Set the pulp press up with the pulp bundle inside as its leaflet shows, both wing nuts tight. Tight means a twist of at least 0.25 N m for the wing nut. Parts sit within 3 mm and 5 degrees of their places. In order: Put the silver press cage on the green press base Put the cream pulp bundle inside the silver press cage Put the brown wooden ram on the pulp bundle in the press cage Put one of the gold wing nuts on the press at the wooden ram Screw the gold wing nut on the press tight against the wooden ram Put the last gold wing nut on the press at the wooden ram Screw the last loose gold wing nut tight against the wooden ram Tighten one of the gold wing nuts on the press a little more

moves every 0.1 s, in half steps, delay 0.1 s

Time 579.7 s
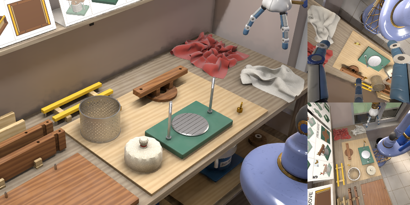C534 R599674602500600501435501424142t500418647i571541647m429541647e626621525

hold
B502505500
B509516500
B516529500
B521538500
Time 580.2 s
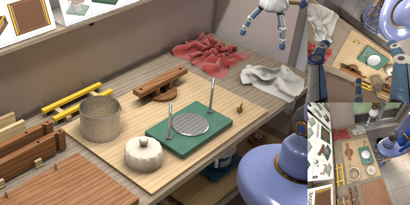C534 R594674600500600501435500424142t500418647i571541647m429541647e623621524

B523542500
B521539500
B516531500
B510517500
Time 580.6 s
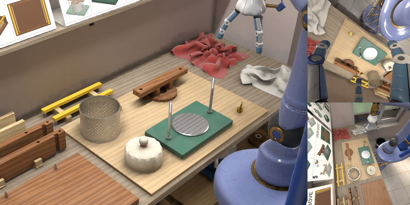C534 R575674593500600501435501424142t500418647i571541647m429541647e604621517

hold
hold
hold
hold
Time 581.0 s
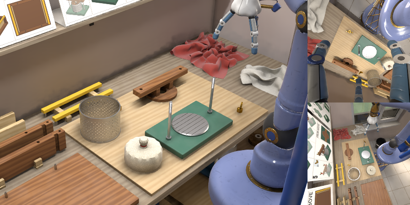C534 R573674592500600501435501424142t500418647i571541647m429541647e600621515

hold
hold
hold
R486494497
R467492495
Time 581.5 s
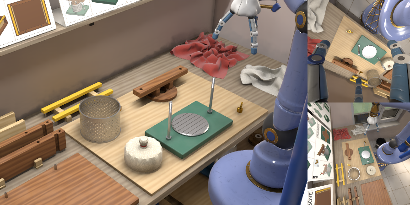C534 R573674592500600501435501424142t500418647i571541647m429541647e600621515

R440510490
R418532486
R405540484
R403540483
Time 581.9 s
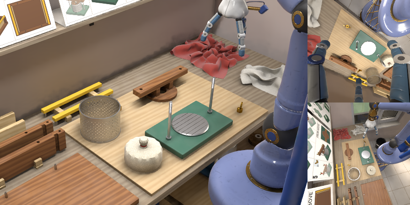C534 R561677590500600501435501424142t500418647i571541647m429541647e597621517

R405542484
R405542484
R405542484
R403542483
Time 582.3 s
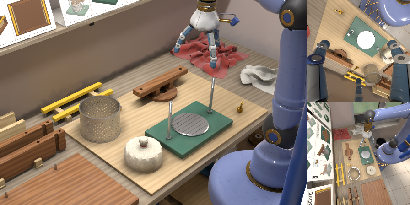C534 R540686586501600500435501424142t500418647i571541647m429541647e590622522

R403542483
R405540484
R405540484
R403542483
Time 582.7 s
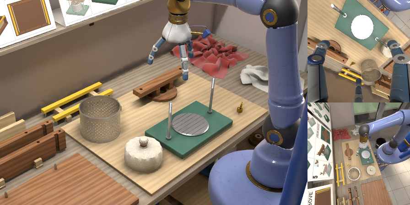C534 R519695583501600500435501424142t500418647i571541647m429541647e579624529

R403542485502500501500
R403542483
R405542484
R404542486
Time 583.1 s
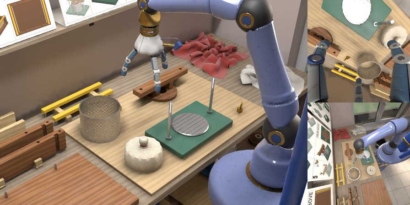C534 R497704579501600500435501424142t500418647i571541647m429541647e565629535

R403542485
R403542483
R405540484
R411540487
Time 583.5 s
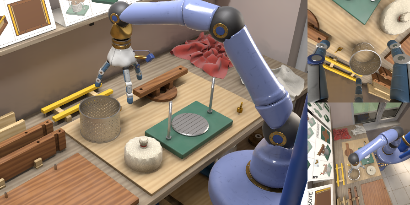C534 R476713575501600500435501424142t500418647i571541647m429541647e548640539

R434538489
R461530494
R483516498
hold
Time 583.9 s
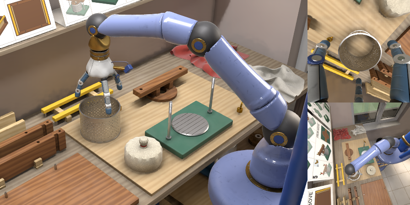C534 R462721573501600500435500424142t500418647i571541647m429541647e536651541

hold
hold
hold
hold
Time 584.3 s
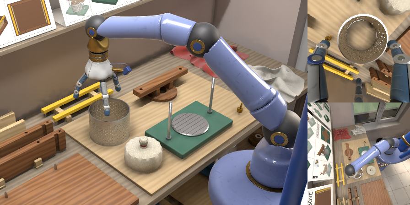C534 R461722573500600500435500424142t500418647i571541647m429541647e536651541

hold
R514498494500504500500
R531498487500512500500
R549498478500526500500
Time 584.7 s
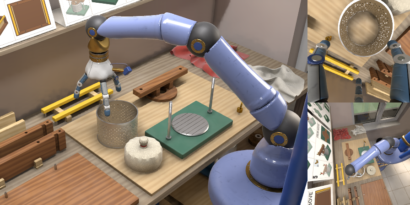C534 R462722572500600500434500425142t500418647i571541647m429541647e537650540

R558500473500538500500
R551498474500530500500
R536498482498516499500
R518500491
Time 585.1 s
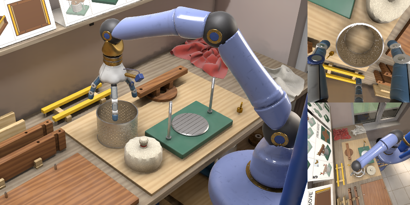C534 R473722567499600501420500441142t500418647i571541647m429541647e546640535

R505500498499502497500
hold
hold
R500516500
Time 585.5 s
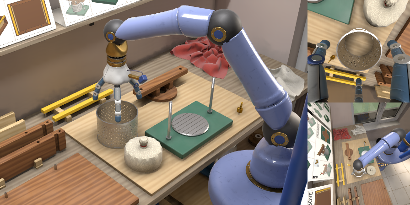C534 R475722566500600500418500443142t500418647i571541647m429541647e548638535

R500534500
R497544501
R500544500
R500534500
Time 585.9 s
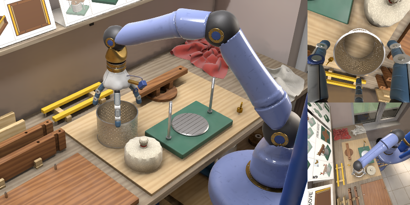C534 R475728566500600500418500443142t500418647i571541647m429541647e546640535

R500522500
R500510500
hold
hold
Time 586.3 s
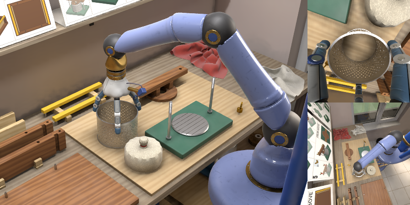C534 R475734566500600500418500443142t500418647i571541647m429541647e545641536

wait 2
Rt500505500i495497500m505497500
Rt500511500i491495500m509495500
Rt500504501i497498501m503499501
Rt500503502i494497503m506497503
Rt500507503i488493504m512493504
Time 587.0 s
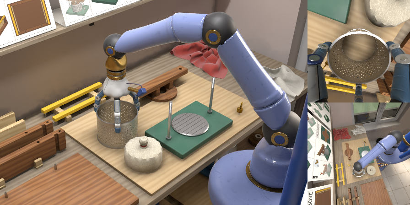C534 R475734566500600500418500443135t500425647i566538647m435538647e545641536

Rt500510502i485491504m514491504
Rm513492503
hold
hold
R502480501
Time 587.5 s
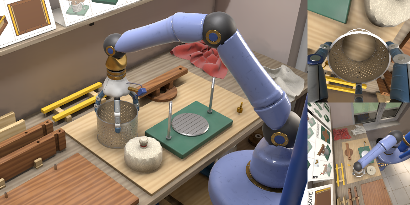C534 R475734566500600500418500443133t500426648i565538648m436537648e545641536

R507456504500502500500
R526436515500506500500
R550428530500508500500
R569438541500510500500
